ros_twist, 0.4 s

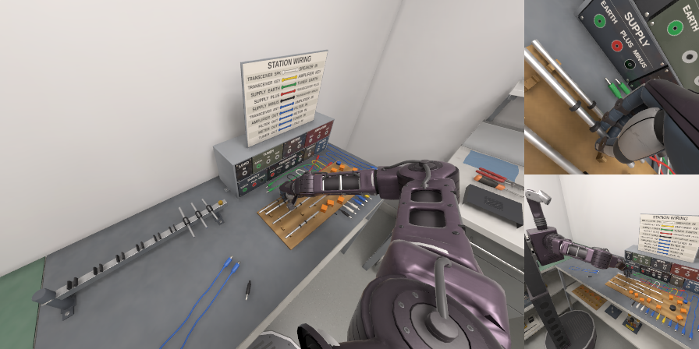R 488 -354 896, 3 -20 -98, 99 17 0, 4, tips 13 30 105, 20 46 106, 5 47 106, -9 35 49, -18 34 44. Base. Head -28 42. Camera 125 -43 1458, 65 -35 -67, -47 -88 0

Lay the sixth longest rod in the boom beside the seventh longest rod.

twist: {linear: {x: 0.048, y: 0.111, z: 0.163}, angular: {x: 0.00, y: -0.01, z: 0.48}}
gripper: {position: 0.000}
thumb: {thumb_x: 0.000, thumb_y: 0.000, thumb_z: 0.000}
index: {index_x: 0.000, index_y: 0.000, index_z: 0.000}
middle: {middle_x: 0.000, middle_y: 0.000, middle_z: 0.000}
ring: {ring_x: 0.000, ring_y: 0.000, ring_z: 0.000}
little: {little_x: 0.000, little_y: 0.000, little_z: 0.000}
cmd_vel: {linear: {x: 0.000, y: 0.000}, angular: {z: 0.000}}
head: {pan: 0.00, tilt: 0.00}
